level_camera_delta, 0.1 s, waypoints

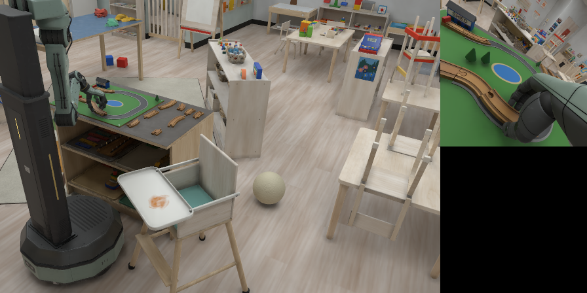R -706 1059 2172, 0 100 0, 75 0 66, 36, tips 19 27 149, 30 82 150, 9 82 150, -13 52 68. Base. Camera 1095, 3 51 86, 100 -7 0

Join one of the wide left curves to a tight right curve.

R500504500500502500485t501511498i499494498m499494498r500500500 B500500500
